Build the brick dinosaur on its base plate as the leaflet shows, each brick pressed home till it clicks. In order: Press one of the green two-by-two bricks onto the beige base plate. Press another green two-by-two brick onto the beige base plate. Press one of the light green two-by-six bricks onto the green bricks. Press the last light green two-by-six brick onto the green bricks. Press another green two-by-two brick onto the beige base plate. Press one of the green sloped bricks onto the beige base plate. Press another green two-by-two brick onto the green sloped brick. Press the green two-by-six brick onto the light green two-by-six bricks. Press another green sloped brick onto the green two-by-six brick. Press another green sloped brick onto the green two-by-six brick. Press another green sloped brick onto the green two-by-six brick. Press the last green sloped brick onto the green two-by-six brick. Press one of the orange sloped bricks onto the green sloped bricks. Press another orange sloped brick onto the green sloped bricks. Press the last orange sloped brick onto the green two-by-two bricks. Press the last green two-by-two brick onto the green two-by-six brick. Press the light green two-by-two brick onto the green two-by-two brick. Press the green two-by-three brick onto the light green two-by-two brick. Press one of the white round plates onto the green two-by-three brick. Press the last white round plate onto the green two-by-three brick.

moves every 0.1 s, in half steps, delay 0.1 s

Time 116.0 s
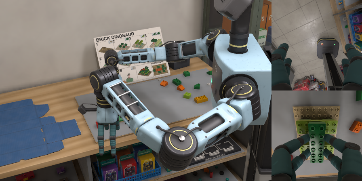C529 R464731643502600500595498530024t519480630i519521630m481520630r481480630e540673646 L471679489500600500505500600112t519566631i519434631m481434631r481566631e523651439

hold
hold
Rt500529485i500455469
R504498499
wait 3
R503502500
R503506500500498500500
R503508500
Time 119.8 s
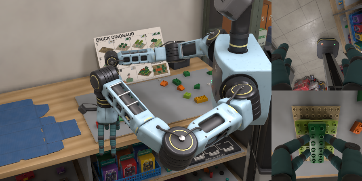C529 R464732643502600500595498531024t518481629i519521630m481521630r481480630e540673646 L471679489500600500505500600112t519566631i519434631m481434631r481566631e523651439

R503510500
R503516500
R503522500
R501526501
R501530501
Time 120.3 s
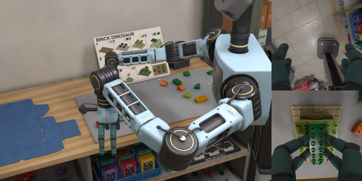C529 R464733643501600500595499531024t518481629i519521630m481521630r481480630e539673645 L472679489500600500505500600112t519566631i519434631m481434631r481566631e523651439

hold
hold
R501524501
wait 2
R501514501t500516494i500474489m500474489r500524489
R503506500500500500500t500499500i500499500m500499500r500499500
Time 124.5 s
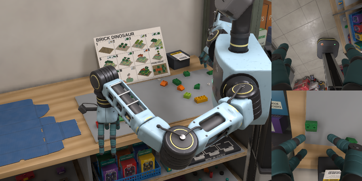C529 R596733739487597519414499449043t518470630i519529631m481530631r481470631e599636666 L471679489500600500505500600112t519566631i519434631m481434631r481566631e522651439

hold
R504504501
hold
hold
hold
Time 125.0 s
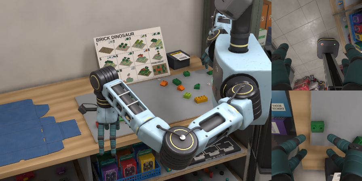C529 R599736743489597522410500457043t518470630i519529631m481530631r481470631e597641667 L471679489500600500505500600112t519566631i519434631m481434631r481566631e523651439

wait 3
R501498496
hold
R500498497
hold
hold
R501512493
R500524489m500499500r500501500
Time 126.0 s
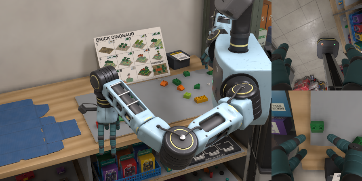C529 R599736742490597522410501456043t518470630i519529631m481530631r481470631e597640667 L471679489500600500505500600112t519566631i519434631m481434631r481566631e522651439

R500536489499498501500t500506499i500490498m500490498r500510498
R501538493t500504500i500497500m500496500r500504500
R500530497t500506499i500490498m500490498r500510498
R501518499t500517496i500475492m500475492r500525492
R501508499t500504500i500493499m500493499r500507499
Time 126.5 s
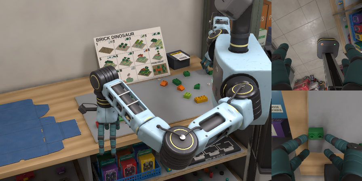C529 R599743741489597522410499456031t518475630i519523630m481522630r481477630e595645667 L471679489500600500505500600112t519566631i519434631m481434631r481566631e522651439

Rt500497502i500506502m500508502r500493502
Rt501495502i500508502
Rt501497501i500504502m500501503r500499503
Rt500499500m500498501r500502501
Rt500507498i500491498m500493498r500507498
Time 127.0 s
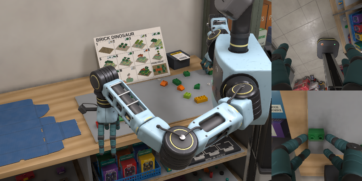C529 R599744741489597522410500456035t519474631i519525631m481521631r481479631e593646668 L471679489500600500505500600112t519566631i519434631m481434631r481566631e522651439

R503498497t500521493i500471488m500476489r500524489
Rt500510500i500494500m500496500r500504500
Rt500498501i500502501
Rt500506498i500487496m500498500r500502500
Rt500519492i500466484m500478488r500522488
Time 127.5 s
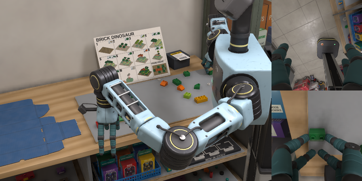C529 R599744741489597522410500456029t519478631i519523632m481511629r481489629e592647668 L471679489500600500505500600112t519566631i519434631m481434631r481566631e523651439

Rt500530484i500454469m500463472r500537472
R501498499t500530484i500455469m500468475r500532475
Rt500532483i500454468m500468474r500532474
Rt500531484r500531475
Rm500469475
hold
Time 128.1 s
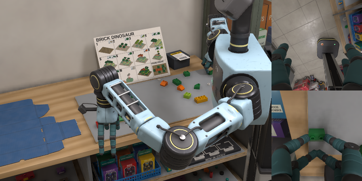C529 R599744741489597522410500456024t519480630i519520631m481505627r481495627e592647668 L471679489500600500505500600112t519566631i519434631m481434631r481566631e523651439

hold
R501488496
R501476496
R501452496
R500432497
R499408499
R499394499
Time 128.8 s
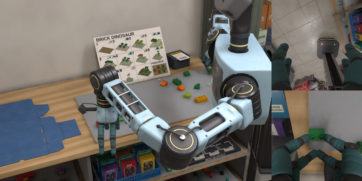C529 R599739741489597522410500456024t519480630i519520631m481505627r481495627e595641667 L471679489500600500505500600112t519566631i519434631m481434631r481566631e523651439

R499386499
R499384499
R499390499499500501500
R500402497
R500422497
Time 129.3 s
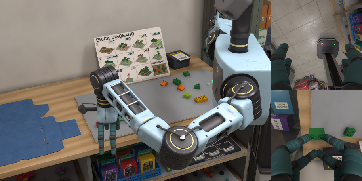C529 R599717741490597522410500456024t519480630i519520631m481505627r481495627e599625663 L471679489500600500505500600112t519566631i519434631m481434631r481566631e522651439

R500442497
R501466499
R503482497
hold
hold
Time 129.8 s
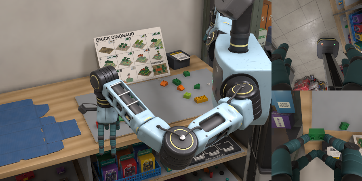C529 R599707741489597522410500456024t519480630i519520631m481505627r481495627e599619661 L471679489500600500505500600112t519566631i519434631m481434631r481566631e522651439

hold
hold
R494502497500498500500
R475508494500492500500
R444518491500482500500
R407530482500470500500e486504506
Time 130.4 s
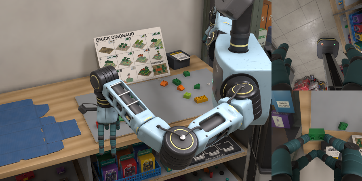C529 R598707741489597521411500455024t519480630i519520631m481505627r481495627e599619661 L471679489500600500505500600112t519566631i519434631m481434631r481566631e522651439

R367540473501458501500e480508508
R331546459501446501500e472510511
R301544446501436501500e463514514
R277538430499426501500e460524517
R259530412499418501500e457534519
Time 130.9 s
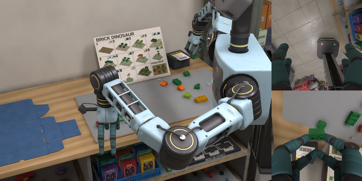C529 R572715736484597518427500432024t519480630i519520631m481505627r481495627e594620663 L471679489500600500505500600112t519566631i519434631m481434631r481566631e522651439

R246518396500414503500e459548521
R244504379500410503500e459568524
R248488366501412504500e462594524
R262474358501416504500t500530485i500454467e452620522
R283464357501424504500
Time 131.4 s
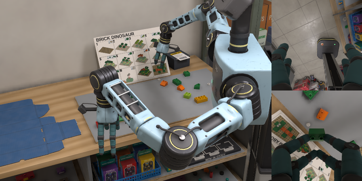C529 R518719712477597503483499402024t519480630i519520631m481505627r481495627e586630667 L471679489500600500505500600112t519566631i519434631m481434631r481566631e523651439

R309460357501436504500e417624504
R327464350501446504500e400604489
R330468330503454503500e381578476
R329464309503462503500e365560462
R336450305503472503500e359540451
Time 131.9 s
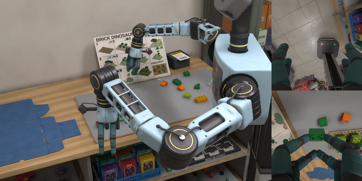C529 R481713682477597493523499403024t519480630i519520631m481505627r481495627e571653667 L471679489500600500505500600112t519566631i519434631m481434631r481566631e523651439

R354428326e362520442
R380412358e377498441
R406404393501500501500
R431412424501504501500
R454430450
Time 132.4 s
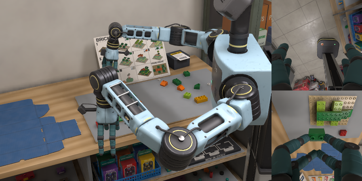C529 R455699652477597492532500405024t519480630i519520631m481505627r481495627e545656657 L471679489500600500505500600112t519566631i519434631m481434631r481566631e523651439

R473454470
R489476486499502501500
hold
hold
hold
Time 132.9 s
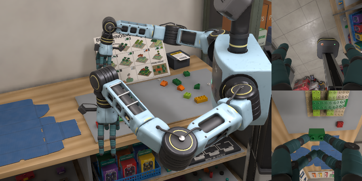C529 R450691647477597492530500405024t519480630i519520631m481505627r481495627e538654652 L471679489500600500505500600112t519566631i519434631m481434631r481566631e523651439

hold
hold
R504498499
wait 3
R504498499
hold
R501506499
R499518499499498499500
R496548499496498499500
R494580500493498499500
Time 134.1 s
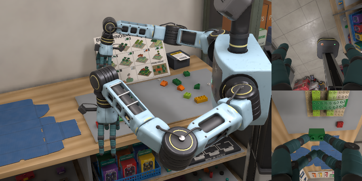C529 R450692647477597492530499405024t519480630i519520631m481505627r481495627e538654652 L471679489500600500505500600112t519566631i519434631m481434631r481566631e523651439

R494614500i501454467
R499634501i501454467
R501640499i501454467
R504636499i501454467
R504612499i501454467
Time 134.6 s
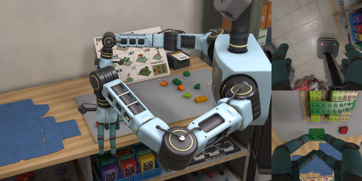C529 R448713647478597488531496405024t519480630i519520631m481505627r481495627e538661650 L471679489500600500505500600112t519566631i519434631m481434631r481566631e523651439

R504586499i501454467
R504552499t499530486i501454467
Ri501454466
Ri501454466
Ri501454466
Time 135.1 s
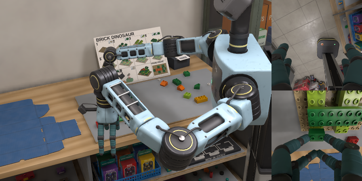C529 R449729647478597489531496405024t519480630i519520631m481505627r481495627e537667647 L471679489500600500505500600112t519566631i519434631m481434631r481566631e523651439

R503498500i501454466
Ri501454466
hold
R507498499501500499500
R511500500504500496500
R514502500
R513504502
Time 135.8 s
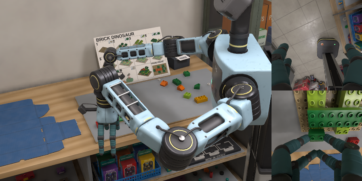C529 R449730647478597489531497405024t518480630i519520631m481505627r481495627e538667647 L471679489500600500505500600112t519566631i519434631m481434631r481566631e523651439

R508504500
R506506500
R504508499
R504510499
R504514499
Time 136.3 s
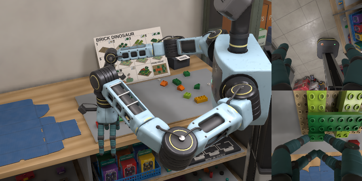C529 R450731647479597491531497405024t518480630i519520631m481505627r481495627e538667648 L471679489500600500505500600112t519566631i519434631m481434631r481566631e523651439

R503518500
R500522500
R499524501
hold
hold
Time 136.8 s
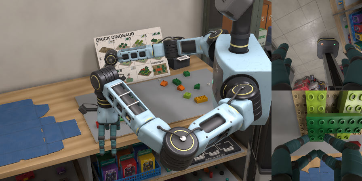C529 R450733647479597491531497405024t518480630i519520630m481505627r481495627e537668647 L472679489500600500505500600112t519566631i519434631m481434631r481566631e523651439

Rt501531484i500455469
hold
hold
R501510501t500516494i500473488m500482489r500518489
R503504500500500500500t499500500i500499500m500501500r500501500
R503500500t499497500i500502500m500502500r500498500
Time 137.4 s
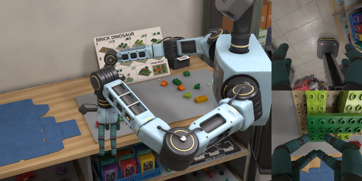C529 R450733647480598491531498405024t519480629i519520631m481505627r481495627e537668646 L472679489500600500505500600112t519566631i519434631m481434631r481566631e522651439

R503498500t500496500i500504500m500504500r500496500
Rt500491501i500508500m500515502r500484502
R504492499t501490501i500509500m500517503r500482503
R506484497t500496501i500506500m500517503r500483503
R504476499i500501500m500511502r500489502
